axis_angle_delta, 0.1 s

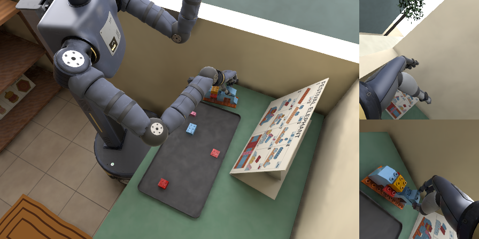R 599 6 877, 48 -9 -87, 19 98 0, 15, tips 16 25 124, 16 65 125, 6 45 63, -10 43 56, -22 41 51. L 600 9 1360, 30 -95 -1, -95 -30 5, 96, tips 15 12 123, 21 -106 124, 4 -106 125, -13 -107 122, -28 -104 102. Camera 520 -726 1785, -12 51 -85, 99 14 -5

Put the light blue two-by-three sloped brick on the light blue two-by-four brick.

right position: -0.1 -0.1 -0.3; gripper: 0.0; thumb: 0.4 3.1 -1.1; index: 0.4 -3.0 -1.3; middle: 0.0 0.0 0.0; ring: 0.0 0.0 0.0; little: 0.0 0.0 0.0
left position: 0.0 0.0 0.0
